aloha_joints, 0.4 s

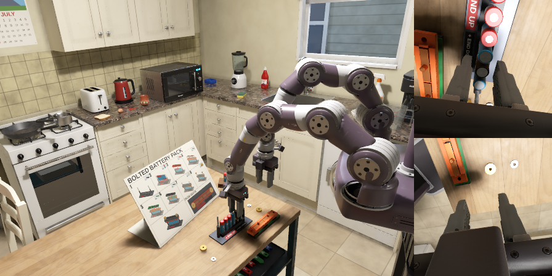R joints -21 31 37 88 0 25 -51, 422 -52 157, 0 0 -100, 95 -31 0, 43. L joints -15 56 29 65 0 30 -94, 502 75 72, -1 0 -100, 95 -32 -1, 32. Torso joints 885. Base. Camera 117 982 831, 44 -80 -40, -89 -46 -5
[-0.254, 0.975, 0.514, 1.137, 0.003, 0.523, -1.643, 0.34, -0.364, 0.533, 0.645, 1.532, -0.004, 0.432, -0.888, 0.45, 0.885, 0.000, 0.000, 0.000]

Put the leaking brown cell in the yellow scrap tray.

[-0.254, 0.986, 0.518, 1.132, 0.000, 0.507, -1.630, 0.34, -0.364, 0.533, 0.645, 1.532, -0.004, 0.432, -0.888, 0.45, 0.885, 0.000, 0.000, 0.000]
